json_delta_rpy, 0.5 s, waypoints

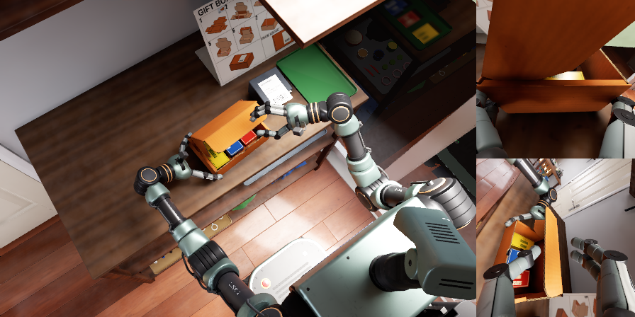R 537 -65 1097, 49 81 -32, 53 2 85, 46, tips 0 -32 145, 12 32 146, -12 31 147. L 612 90 898, 1 -88 -47, -100 -1 0, 126, tips 0 88 137, 12 -95 133, -12 -87 138. Base. Camera 191 260 2089, 28 -20 -94, -58 -82 1

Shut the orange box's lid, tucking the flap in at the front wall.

{"right": {"position": {"x": 17.8, "y": 6.6, "z": 8.0}, "rotation": {"roll": -0.3, "pitch": 20.9, "yaw": 1.1}, "thumb": {"thumb_x": 0.0, "thumb_y": -0.1, "thumb_z": 0.0}, "index": {"index_x": 0.0, "index_y": 0.1, "index_z": -0.1}, "middle": {"middle_x": 0.0, "middle_y": 0.3, "middle_z": 0.1}}, "left": {"position": {"x": 0.1, "y": -0.8, "z": -0.2}, "rotation": {"roll": 0.0, "pitch": -0.1, "yaw": -0.1}, "thumb": {"thumb_x": 0.0, "thumb_y": -7.9, "thumb_z": 4.0}, "index": {"index_x": 0.0, "index_y": 3.4, "index_z": 2.5}, "middle": {"middle_x": 0.0, "middle_y": 8.0, "middle_z": 4.0}}, "base": {"forward": 0.0, "left": -0.2, "turn_left": 0.0}}
